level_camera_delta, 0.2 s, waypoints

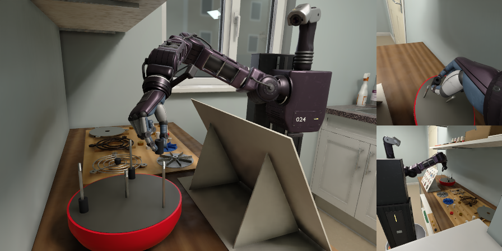R -58 166 473, 29 93 -23, -62 0 -78, 6, tips 13 26 104, 13 50 105, 6 38 52, -9 36 47, -18 35 42. Base. Camera 375, 1 25 97, 100 -2 0

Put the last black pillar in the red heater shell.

R500500501500500499494t502511497i501489496m500499501r501499500l500500500
